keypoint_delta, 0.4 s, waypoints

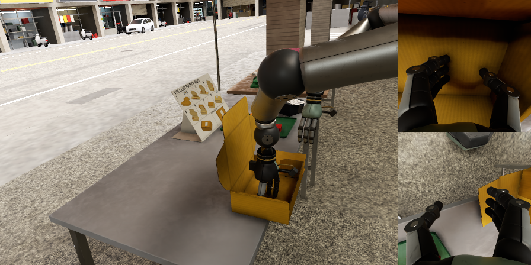R 422 536 1105, -13 97 -19, -56 -24 -80, 86, tips 0 -54 145, 23 50 147, 0 50 147, -23 50 147. L 169 594 790, -1 100 1, -47 0 -88, 59, tips 0 39 145, 23 -36 146, 0 -38 147, -23 -37 147. Base. Camera 614, -4 39 92, 100 9 0

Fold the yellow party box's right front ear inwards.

R522518529503502502492497494t500495500i500505500m500505500r500505500 L504512501495497498491502491t500499500i500482502m500503500r500500500 B500500500
